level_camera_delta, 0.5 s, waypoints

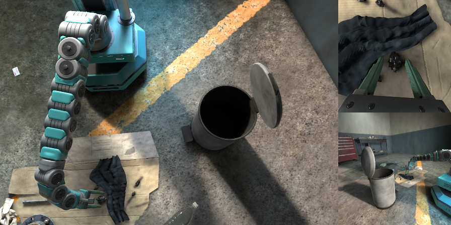R -335 1274 -89, 43 90 -7, -17 0 -99, 52. Camera 1296, 1 96 28, 100 -1 0

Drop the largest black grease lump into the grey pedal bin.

R499502500500500500500
